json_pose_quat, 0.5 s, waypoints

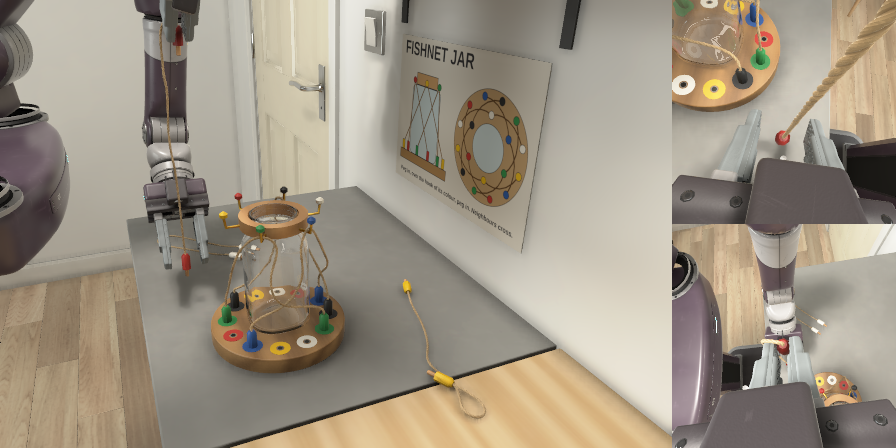R 322 -44 422, -4 68 -74, 100 6 0, 12. L 297 -25 83, -2 -71 -71, -100 2 1, 44. Base. Camera 235 -812 487, 34 84 -42, 93 -37 0
{"right": {"position": [0.322, -0.044, 0.422], "rotation": [0.263, -0.639, -0.678, -0.251], "gripper": 0.012}, "left": {"position": [0.297, -0.025, 0.083], "rotation": [0.277, 0.646, -0.660, 0.266], "gripper": 0.044}, "base": [0.000, 0.000, 0.000]}

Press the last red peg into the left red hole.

{"right": {"gripper": 0.000}, "left": {"gripper": 0.000}}
